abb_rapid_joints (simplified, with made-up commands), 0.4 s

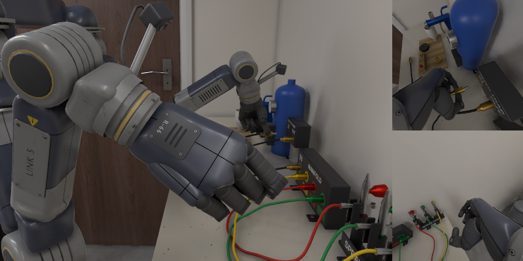R joints 37 33 1 120 28 -102 43, 483 -351 1021, 52 48 -71, 68 -73 0, 16, tips 17 25 106, 17 69 107, 6 43 74, -10 40 66, -21 40 59. L joints -9 48 4 75 -27 -107 96, 614 208 892, 36 -28 -89, 2 -95 30, 2, tips 18 -34 105, 19 -58 108, 7 -45 62, -10 -43 55, -22 -42 50. Torso joints 523. Base. Camera 434 -664 1179, -3 96 -29, 100 4 0
T_ROB_R: MoveAbsJ [37.5,33.2,1.1,119.9,28.3,-101.5,43.3], v10, fine, tool0;
T_ROB_R: g_MoveTo 16.4;
T_ROB_R: Set_thumb [17.3,24.7,106.0];
T_ROB_R: Set_index [17.1,69.0,107.4];
T_ROB_R: Set_middle [6.2,43.3,74.1];
T_ROB_R: Set_ring [-10.3,40.1,66.4];
T_ROB_R: Set_little [-21.1,39.6,59.0];
T_ROB_L: MoveAbsJ [-9.4,47.9,4.1,75.2,-26.6,-106.5,96.0], v10, fine, tool0;
T_ROB_L: g_MoveTo 1.9;
T_ROB_L: Set_thumb [18.2,-34.5,105.4];
T_ROB_L: Set_index [18.5,-57.7,107.8];
T_ROB_L: Set_middle [6.5,-45.2,62.3];
T_ROB_L: Set_ring [-10.5,-43.2,55.2];
T_ROB_L: Set_little [-22.1,-41.6,50.4];
Set_torso [522.8];
Set_base [0.0,0.0,0.0];

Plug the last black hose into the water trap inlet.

T_ROB_R: g_MoveTo 16.8;
T_ROB_R: Set_thumb [17.1,24.7,105.9];
T_ROB_R: Set_index [17.1,69.2,107.4];
T_ROB_R: Set_middle [6.2,43.7,73.6];
T_ROB_R: Set_ring [-10.4,40.4,65.6];
T_ROB_R: Set_little [-21.5,39.6,58.6];
T_ROB_L: MoveAbsJ [-9.4,48.4,4.3,74.3,-26.6,-106.4,96.5], v10, fine, tool0;
T_ROB_L: g_MoveTo 0.0;
T_ROB_L: Set_thumb [19.8,-48.2,98.4];
T_ROB_L: Set_index [21.5,-43.0,98.6];
T_ROB_L: Set_middle [6.5,-45.1,62.4];
T_ROB_L: Set_ring [-10.8,-43.6,55.0];
T_ROB_L: Set_little [-21.3,-40.7,51.1];
